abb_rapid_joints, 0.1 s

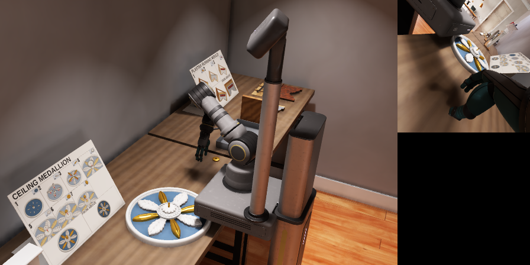R joints 9 53 -49 102 -124 -88 6, 323 -197 78, 0 1 -100, -2 100 1, 45, tips 13 10 105, 17 68 105, 3 69 105. Torso joints 585. Base. Camera -398 1359 1146, 38 -79 -48, -89 -45 4
MoveAbsJ [8.6,52.9,-48.8,101.9,-124.5,-87.6,5.8], vmax, fine, tool0;
g_MoveTo 45.4;
Set_thumb [12.6,10.5,104.5];
Set_index [17.5,68.3,105.1];
Set_middle [3.4,68.7,105.1];
Set_torso [585.3];
Set_base [0.0,0.0,0.0];

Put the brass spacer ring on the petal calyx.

MoveAbsJ [20.3,60.1,-48.0,91.2,-120.8,-90.4,8.1], vmax, fine, tool0;
g_MoveTo 45.5;
Set_thumb [12.7,10.6,104.7];
Set_index [17.5,68.2,105.1];
Set_middle [3.4,68.9,105.2];
Set_base [-0.1,0.0,0.0];
